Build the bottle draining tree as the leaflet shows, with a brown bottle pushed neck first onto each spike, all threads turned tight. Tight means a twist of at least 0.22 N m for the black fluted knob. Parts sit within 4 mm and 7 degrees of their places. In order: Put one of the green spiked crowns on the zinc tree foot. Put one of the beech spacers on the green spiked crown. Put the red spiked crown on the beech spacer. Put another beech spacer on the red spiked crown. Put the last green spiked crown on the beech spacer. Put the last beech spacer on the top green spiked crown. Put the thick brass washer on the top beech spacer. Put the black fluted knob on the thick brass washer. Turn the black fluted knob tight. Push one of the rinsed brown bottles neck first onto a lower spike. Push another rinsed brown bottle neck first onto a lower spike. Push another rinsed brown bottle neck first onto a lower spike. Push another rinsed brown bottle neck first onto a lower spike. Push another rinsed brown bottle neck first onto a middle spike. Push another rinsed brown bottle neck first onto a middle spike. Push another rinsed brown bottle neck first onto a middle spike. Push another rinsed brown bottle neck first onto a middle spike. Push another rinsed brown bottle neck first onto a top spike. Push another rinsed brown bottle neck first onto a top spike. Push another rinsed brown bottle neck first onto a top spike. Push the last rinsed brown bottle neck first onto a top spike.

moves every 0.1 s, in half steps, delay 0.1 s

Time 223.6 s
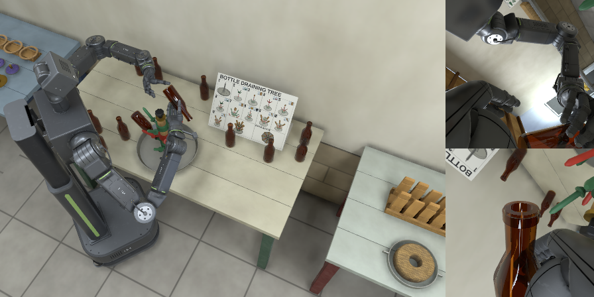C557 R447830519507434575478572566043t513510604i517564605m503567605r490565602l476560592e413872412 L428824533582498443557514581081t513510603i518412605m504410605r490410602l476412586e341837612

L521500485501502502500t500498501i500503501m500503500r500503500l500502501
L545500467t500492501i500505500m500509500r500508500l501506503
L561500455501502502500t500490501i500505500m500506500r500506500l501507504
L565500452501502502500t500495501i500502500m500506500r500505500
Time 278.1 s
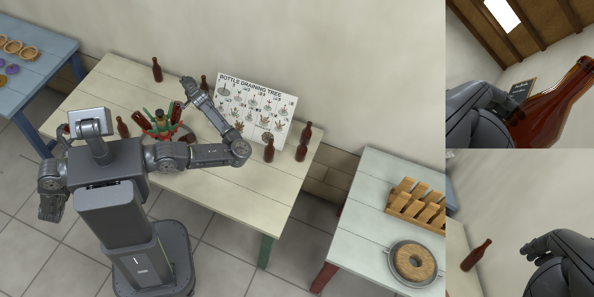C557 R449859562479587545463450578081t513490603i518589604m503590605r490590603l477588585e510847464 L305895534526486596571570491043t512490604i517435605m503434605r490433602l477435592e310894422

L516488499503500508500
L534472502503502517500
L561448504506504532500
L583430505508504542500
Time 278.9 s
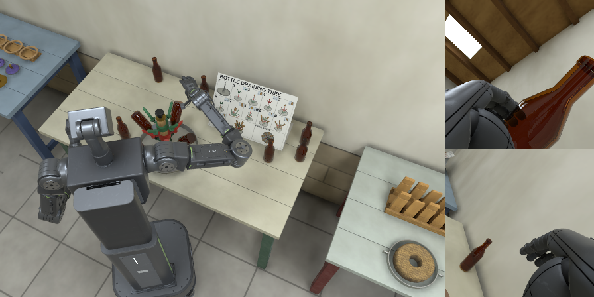C557 R450859562479587545463450578081t513490603i518589604m503590605r490590603l477588585e510847464 L325879535533489594542591496043t512490604i517435605m503435605r490433602l477435592e310894422

L627414477533500571500
L629420469540500574500
L629430457548498576500
L625438450555496576500
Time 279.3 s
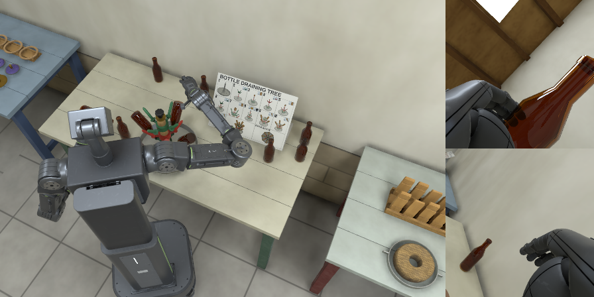C557 R450859562479587545463450578081t513490603i518589604m503590605r490590603l477588585e510847464 L346864532537486592502599514043t513490604i517435605m503435605r490433602l477435592e309894424

L617452446563494574500
L607464445567492569500
L595476448573490563500
L583484452577490558500
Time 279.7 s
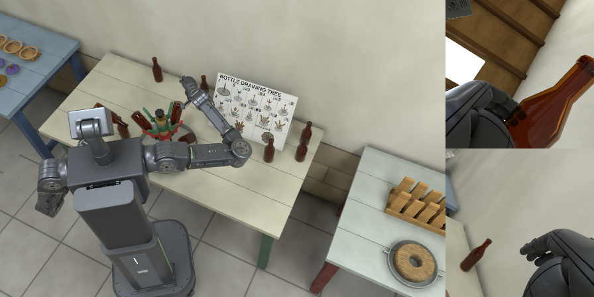C557 R450859562479587545463450578081t513490603i518589604m503590605r490590603l477588585e510847464 L366856523541471587463581544043t513490604i517435605m503435605r490433602l477435592e306893429

L568494462578490550500
L555504470573492541500
L545516481561494530500
L538526488547496522500
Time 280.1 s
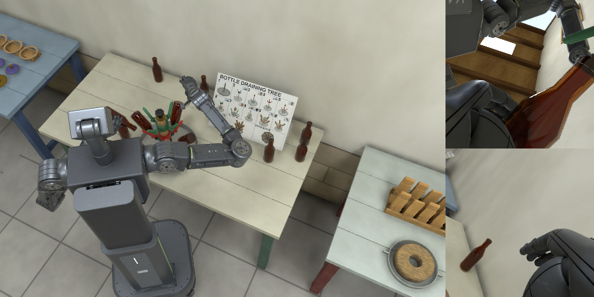C557 R450859562479587545463450578081t513490603i518589604m503590605r490590603l477588585e510847464 L377854517547449572441544568043t513490604i517435605m503435605r490433602l477435592e306892436

L533532496530496514500
L526532500
L517522501
L507514500501500502500
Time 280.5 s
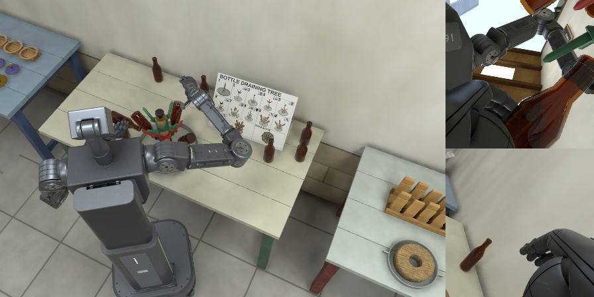C557 R450859562479587545463450578081t513490603i518589604m503590605r490590603l477588585e510847464 L382858516549441564437527573042t513490604i517435605m503435605r490433602l477435592e309893440

hold
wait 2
L501500497
L503502498501500502500
L506506499502498503500
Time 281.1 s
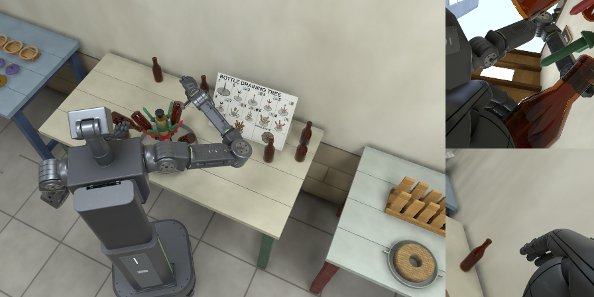C557 R450859562479587545463450578081t513490603i518589604m503590605r490590603l477588585e510847464 L383859516550441564437526573042t513490604i517435605m503435605r490433602l477435592e309893440

L509510499t501464489m501511497l499502500
L510512501
L508512502501500502500
L508512502
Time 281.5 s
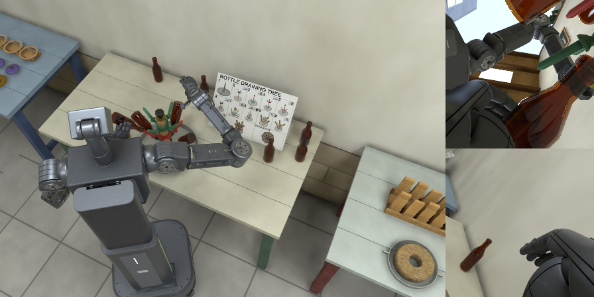C557 R450859562479587545463450578081t513490603i518589604m503590605r490590603l477588585e510847464 L384860516550441564436525573042t513490604i517435605m504435605r490433602l477436592e310893440

L507512500
L507512500
L507514500
hold
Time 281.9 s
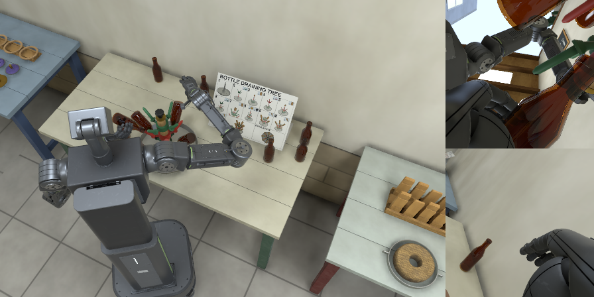C557 R450859562479587545463450578081t513490603i518589604m503590605r490590603l477588585e510847464 L386862517550442564436524573042t513490604i517435605m504435605r490433602l476436592e311893441

hold
L502502499t500464489l501502500
hold
hold
L511520503
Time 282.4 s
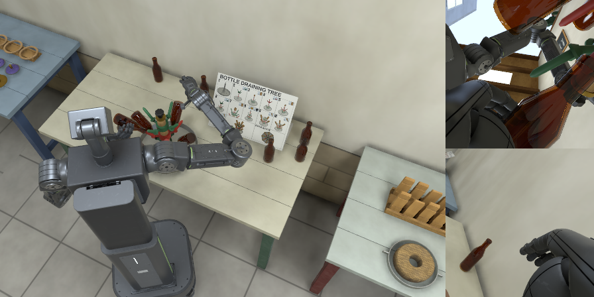C557 R450859562479587545463450578081t513490603i518589604m503590605r490590603l477588585e510847464 L386864517550442564436524573042t513490604i517435605m504435605r490433602l477436592e312894441

L525538506
L537556510
L541562509
L536556508
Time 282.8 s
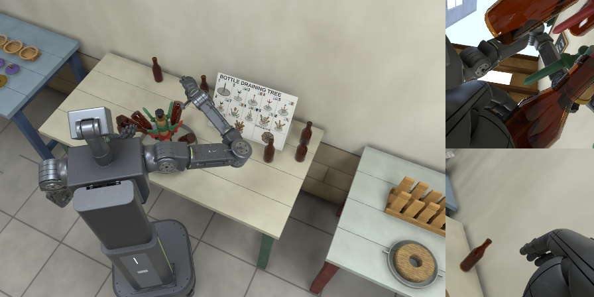C557 R450859562479587545463450578081t513490603i518589604m503590605r490590603l477588585e510847464 L390868518550441563436524573042t513490604i517435605m504435605r490433602l477436592e315895442

L528542506
L515524502
L507512500498500501500
hold
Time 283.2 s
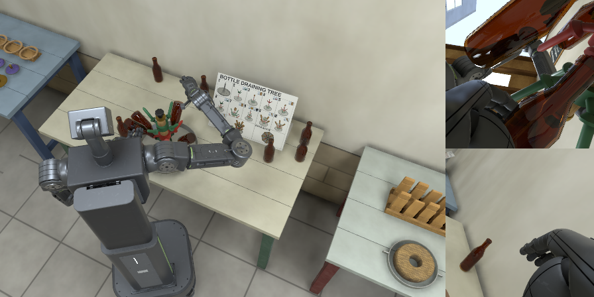C557 R450859562479587545463450578081t513490603i518589604m503590605r490590603l477588585e510847464 L395876519550441563436524573042t513490604i517435605m504435605r490433602l477436592e321895444

hold
L499504498t499472494i500515497m500509498r500503500
L498504497t499490499i500505499m500503499r500501500l500501500
Lt500501500i500499500m500499500r500499500l500499500
L498504497t500501500i500499500r500499500l500498500
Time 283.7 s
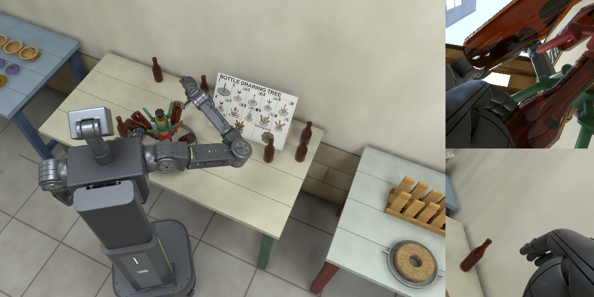C557 R450859562479587545463450578081t513490603i518589604m503590605r490590603l477588585e510847464 L395876519551442564436524573043t513491604i517435605m503434605r490433602l477436592e321896444

L498504497t500501500i500498500m500498500r500498500l500497500
L497506495t500501500i500498500m500497500r500497500l500497500
L489512486t501505500i500494500m500494500r500494500l500493500
L480522475t501509499i500490500m500490500r500489500l500491500
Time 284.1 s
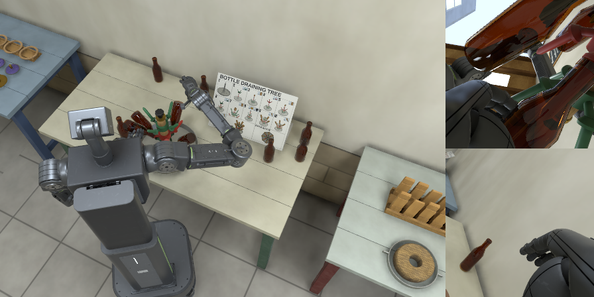C557 R450859562479587545463450578081t513490603i518589604m503590605r490590603l477588585e510847464 L395877519551442564436524573048t512493604i517433605m504432605r490431602l477433592e321896444

L468534461t500514499i500485500m500486500r500488500l500489498
L458542451497500499500t500514499i500484500m500483500r500484500l500488496
L447532453489498497500i500488499m500487500l500490495
L441518462481496496500i500493499l500492496
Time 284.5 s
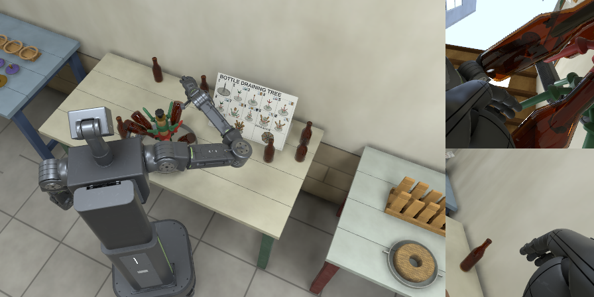C557 R450859562479587545463450578081t513490603i518589604m503590605r490590603l477588585e510847464 L390882514551442564436525573077t513507604i517418605m503418606r490417602l477420590e318896439

L427494475465492493500l499495497
L414476483454488491500l499496498
L393464484444484486500
L376458479439478482500
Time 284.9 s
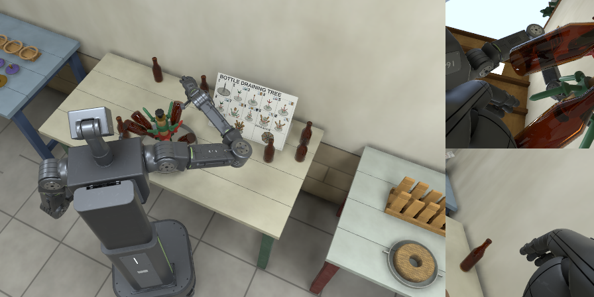C557 R450859562478587545463450578081t513490603i518589604m503590605r490590603l477588585e510847464 L379882510546453575434538565081t513511603i517412604m503410605r490410602l477414587e310894427

L364458474436474477500
L363458473435470472500
L374464473439470467500
L394470474447470467500
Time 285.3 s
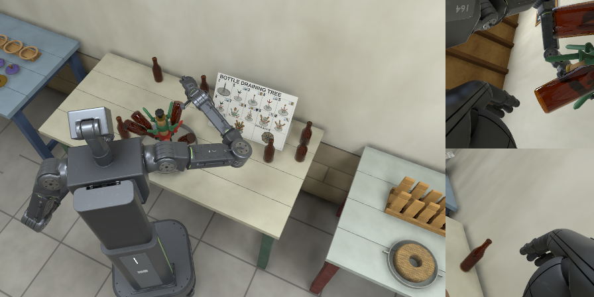C557 R450859562478587545463450578081t513490603i518589604m503590605r490590603l477588585e510847464 L357876507531480593433564537081t513511603i517412605m503410605r490410602l476412586e298886409

L421480479459474472500
L446488485472480478500
L469496491
hold
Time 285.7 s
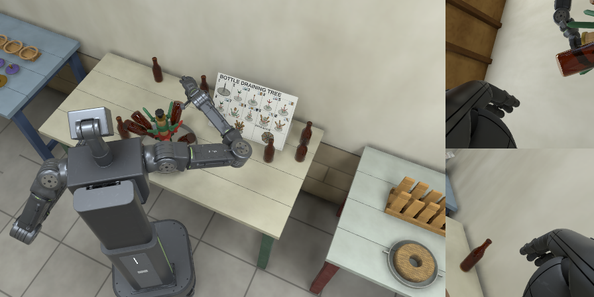C557 R450859562478587545463450578081t513490603i518589604m503590605r490590603l477588585e510847464 L342873504516502599441580508081t513511603i517412605m503410605r490410602l476412586e296878394

L494502499498496497500
hold
hold
hold
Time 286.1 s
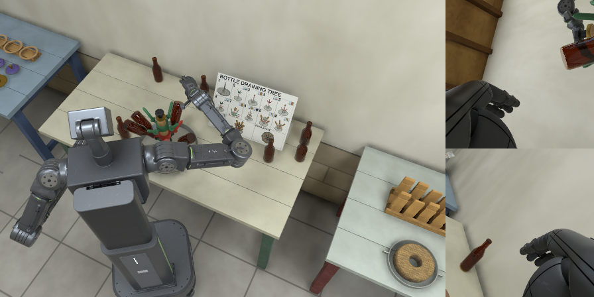C557 R450859562479587545463450578081t513490603i518589604m503590605r490590603l477588585e510847464 L340872503513504599444582504081t513511603i517412605m503410605r490410602l476412586e297878392

B497499496
B490498483
L501500497 B480496466
B470494450
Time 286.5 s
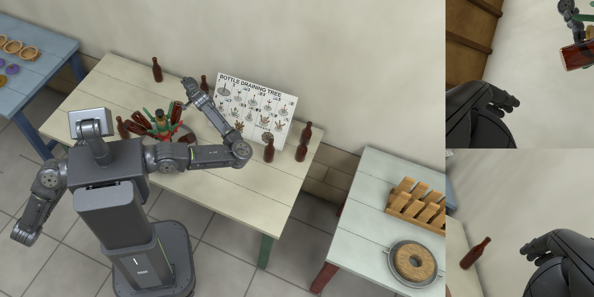C557 R453859560480587545465450579081t513490603i518589604m503590605r490590603l477588585e512847460 L342873503515504599444583505081t513511603i517412605m503410605r490410602l476412586e298878392

B464493440
B462493436
B463493438
B468494445
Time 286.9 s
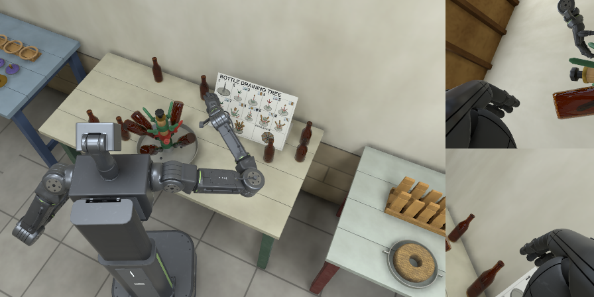C557 R481859533487586549479450584081t513490603i518589604m503590605r490590603l477588585e522847426 L362872495532504595445582515081t513511603i517412605m503410605r490410602l476412586e299878394

B476495458
B486497476
hold
hold
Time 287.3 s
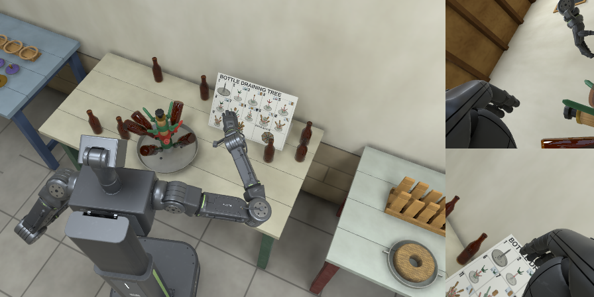C557 R498858510494586550490449586081t513490603i518589604m503590605r490590603l477588585e526847399 L376872488543504590448582522081t513511603i517412605m503410605r490410602l476412586e301878396

hold
hold
hold
R509500492504504514500
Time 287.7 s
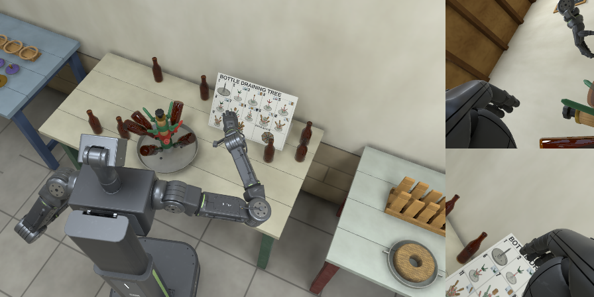C557 R498859510494587550490450586081t513490603i518589604m503590605r490590603l477588585e526847399 L376872489543504590448582521081t513511603i517412605m503410605r490410602l476412586e301878396

R521500485509510530500
R540504473516518552500
R556510465521526567500
R571526463526534578500
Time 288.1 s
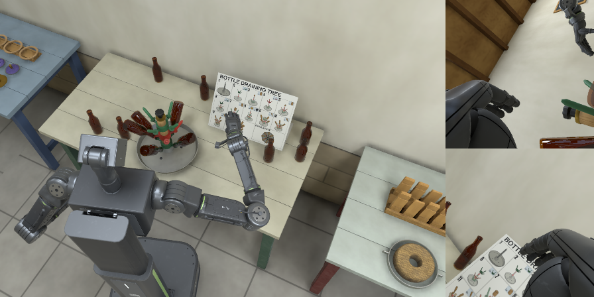C557 R500858509484583554501446584081t513490603i518589604m503590605r490590603l477588585e523852394 L376872489543504590448582521081t513511603i517412605m503410605r490410602l476412586e300878396

R581542463527540585500
R589566465530544585500
R594588465530548585500
R596608466529552583500
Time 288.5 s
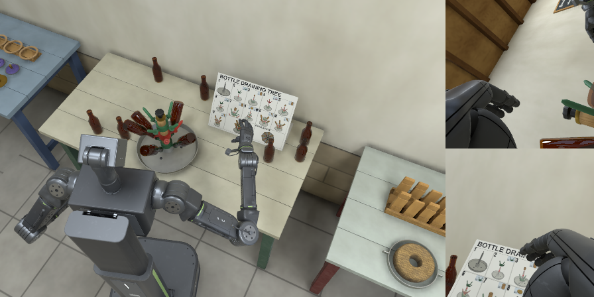C557 R512863503463561570542444571081t513490603i518589604m503590605r490590603l477588585e512868384 L376872489543504590448582521081t513511603i517412605m503410605r490410602l476412586e300878396

R597624463527556577500
R595636464526558571500
R593642463523560563500
R588646464522560554500e439548519
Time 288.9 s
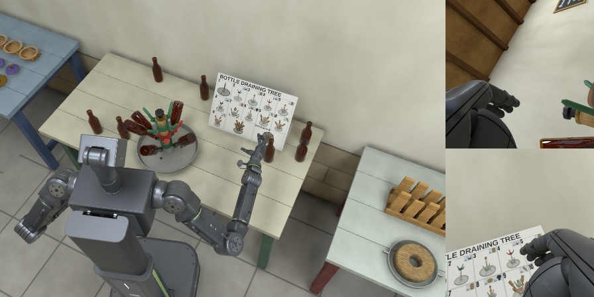C557 R528880498466531589582463544081t513490603i518589604m503590605r490590603l477588585e498880380 L376872489543504590448582521081t513511603i517412605m503410605r490410602l476412586e300878396

R582646465521560548500e443548533
R568640469518558540500e445546544
R557624474515552535500e446542550
R539598480510540527500
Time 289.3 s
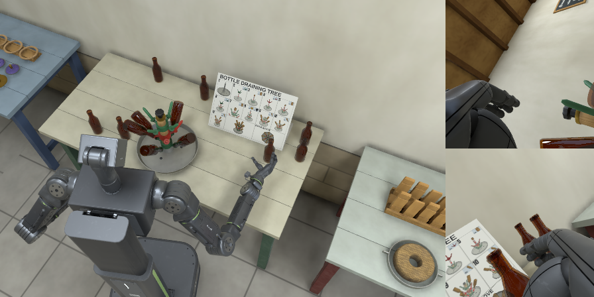C557 R543902493491512599598486511081t513490603i518589604m503590605r490590603l477588585e490886383 L376872488543504590448582521081t513511603i517412605m503410605r490410602l476412586e301878396

R526570486507528519500
R515542493504518510500
R506522499
hold
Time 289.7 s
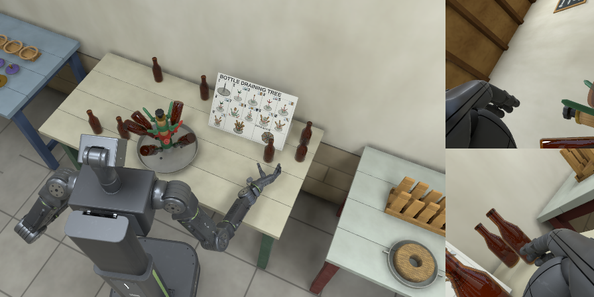C557 R549914490509507599600499492081t513490603i518589604m503590605r490590603l477588585e485890389 L376872489543504590448582521081t513511603i517412605m503410605r490410602l476412586e301878396

hold
hold
R503504527t500507501i500497501m500497500r500497500l500498502
R506506555t500509501i500492501m500491500r500492500l500494504
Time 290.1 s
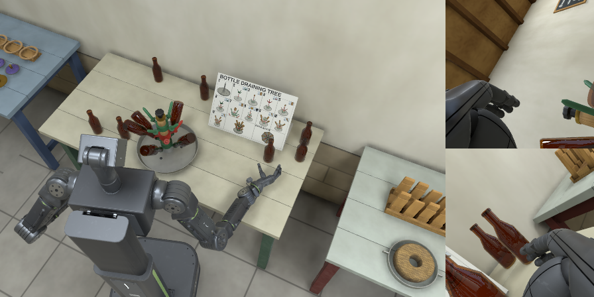C557 R550915490511507599599499489081t513490603i518589604m503590605r490590603l477588585e484891390 L376872489543504590448582521081t513511603i517412605m503410605r490410602l476412586e301878396

R508508580i500490501m500490500r500490500l500492504
R509508589t499505500i500495500m500495500r500496500
R508506580i500501500r500497500
R506504567i500499500m500498500l500498501
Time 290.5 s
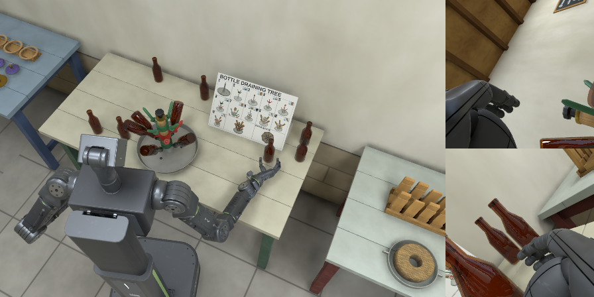C557 R551916500510507599599499490069t513499604i518580605m503581605r490581603l477581589e486891401 L376872489543504590448582521081t513511603i517412605m503410605r490410602l476412586e301878396

R505504546
R504504528
R501504513l500501500
hold
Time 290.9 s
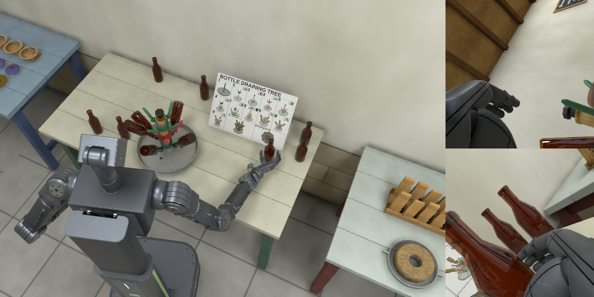C557 R552917510511507599599499490066t512500604i518579606m503579605r490580603l477579590e488890410 L376872489543504590448582521081t513511603i517412605m503410605r490410602l476412586e301878396

hold
hold
R500502500t500507500i500495500m500494500r500496500l500496502
R499502503t500512500i500490500m500489500r500490500l500490502
Rt500513500i500489500m500488500r500489500l500489502
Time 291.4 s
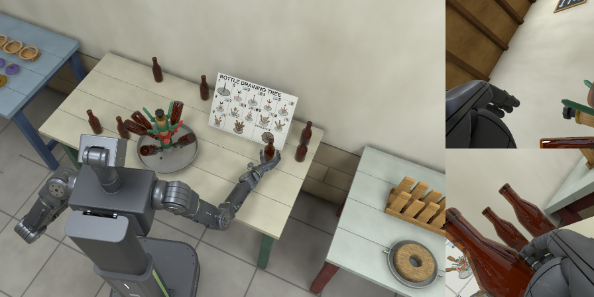C557 R552917510511507599599499490064t512501604i518578606m503578605r490579603l477580590e488890411 L376872489543504590448582521081t513511603i517412605m503410605r490410602l476412586e301878396

Rt500512500i500489500m500488500r500489500l500489500
Rt500498500i500489500m500489500r500489500l500490500
Rt501512499i500496500m500498500r500499499l500498500
Rt502528494i500491498m500497498r500497499
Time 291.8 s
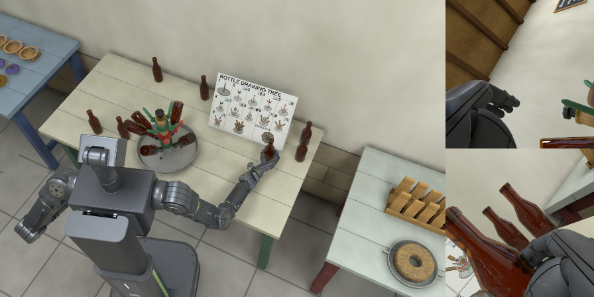C557 R552917511511507599599499489046t512508605i518566606m503566606r490567603l477566592e488890411 L376872489543504590448582521081t513511603i517412605m503410605r490410602l476412586e301878396

Rt504542488i499489497m500497498r500497499
Rt503537490i499485497m500493498r500496500
Rt502536489i499479496m500487498l500497500
Rt500534489m501486497r500495499
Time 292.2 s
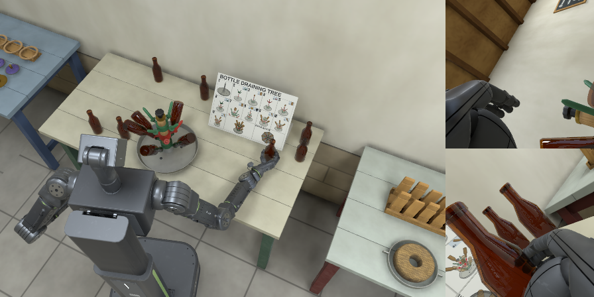C557 R552917511511507599599499489042t515513604i517568605m503568605r490568602l477567592e488890411 L376872489543504590448582521081t513511603i517412605m503410605r490410602l476412586e301878396

hold
R500492500m501487497r500494499l501497500
R500470500
R495442496501500494500
R487416487503502482500
